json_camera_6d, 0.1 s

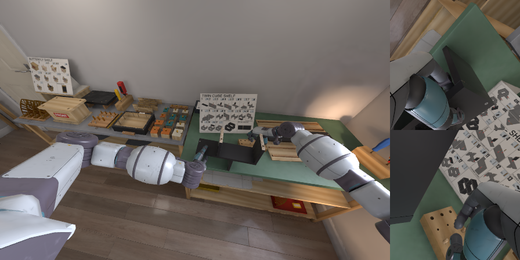R 395 87 872, -3 68 73, -58 -61 54, 2, tips 24 42 133, 27 75 135, 9 55 93. L 61 119 771, 42 -64 64, 1 -71 -71, 10, tips 21 -40 154, 30 -70 155, 5 -70 155. Base. Camera 754, 0 -71 -71
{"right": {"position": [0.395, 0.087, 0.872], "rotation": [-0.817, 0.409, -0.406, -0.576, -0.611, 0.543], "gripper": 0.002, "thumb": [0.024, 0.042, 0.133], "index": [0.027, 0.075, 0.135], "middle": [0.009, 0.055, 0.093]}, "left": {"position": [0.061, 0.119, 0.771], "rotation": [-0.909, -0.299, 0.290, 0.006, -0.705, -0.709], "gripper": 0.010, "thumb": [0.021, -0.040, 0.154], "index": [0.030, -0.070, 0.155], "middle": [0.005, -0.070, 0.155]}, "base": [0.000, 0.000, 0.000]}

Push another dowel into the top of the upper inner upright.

{"right": {"position": [0.393, 0.094, 0.879], "rotation": [-0.815, 0.412, -0.408, -0.579, -0.611, 0.540], "gripper": 0.003, "thumb": [0.024, 0.042, 0.133], "index": [0.027, 0.076, 0.135], "middle": [0.009, 0.055, 0.093]}, "left": {"position": [0.061, 0.118, 0.771], "rotation": [-0.909, -0.299, 0.291, 0.005, -0.705, -0.709], "gripper": 0.000, "thumb": [0.023, -0.056, 0.149], "index": [0.029, -0.061, 0.151], "middle": [0.005, -0.063, 0.152]}, "base": [0.000, 0.000, 0.000]}
